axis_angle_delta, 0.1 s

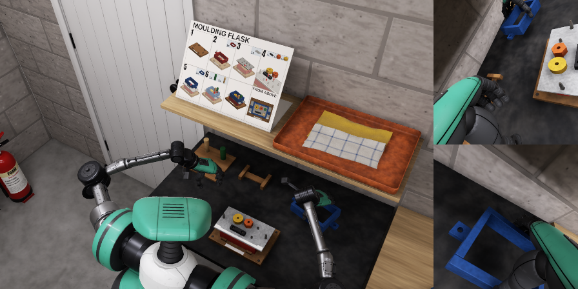R 636 -241 870, -2 2 -100, 97 -25 -3, 96, tips 15 -2 125, 21 123 111, 4 123 114, -13 123 111, -28 115 94. L 499 141 933, 0 -1 -100, -70 71 0, 53, tips 15 -13 124, 21 -81 125, 4 -81 125, -13 -81 122, -27 -83 109. Base. Camera -335 -493 2186, 58 41 -70, 54 -84 -4

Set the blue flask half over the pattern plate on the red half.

right position: -4.0 4.0 2.0; rotation: 0.11 0.13 0.99 3.0; gripper: 9.5; thumb: -0.2 2.5 0.2; index: 0.0 -1.0 0.5; middle: 0.1 -0.9 0.3; ring: 0.1 -0.9 0.4; little: -0.1 0.2 -0.3
left position: 0.0 0.0 0.0; gripper: 5.3; thumb: 0.0 0.0 0.0; index: 0.0 0.0 0.0; middle: 0.0 0.0 -0.1; ring: 0.0 0.0 0.0; little: 0.0 0.0 0.0
